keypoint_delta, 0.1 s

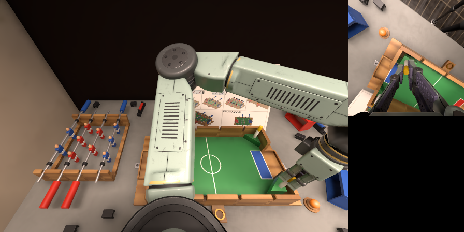R 329 412 155, 0 100 0, -86 0 -52, 10. Base. Head 0 46. Camera 547, 0 72 69, 100 0 0

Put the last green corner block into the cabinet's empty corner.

R499502501493500494510500504 B500500500 E500500
